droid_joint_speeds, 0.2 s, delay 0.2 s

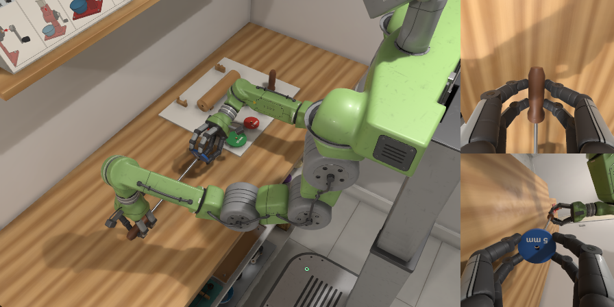R joints -6 -4 49 46 102 -103 -45, 521 82 102, 0 94 -35, 17 34 92, 47, tips 18 -32 146, 18 31 146, -18 30 146, -18 -31 146. L joints 24 7 51 53 125 145 -82, 521 385 75, 0 -5 -100, 100 0 0, 20, tips 19 16 146, 18 -20 146, -18 -18 146, -18 16 146. Torso joints 743. Base. Camera -80 832 1171, 36 -56 -74, -83 -55 1

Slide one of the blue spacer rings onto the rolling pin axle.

[0.03, 0.15, -0.29, -0.17, 0.45, 0.05, -0.38, 0.75, 0.000, 0.000, 0.000, 0.000, 0.000, 0.000, 0.000, 0.000, 0.000, 0.000, 0.000, 0.000, 0.00, 0.00, 0.00, 0.00, 0.00, 0.00, 0.00, 0.96, 0.000, 0.000, 0.000, 0.000, 0.000, 0.000, 0.000, 0.000, 0.000, 0.000, 0.000, 0.000, 0.000, 0.000, 0.000, 0.00]
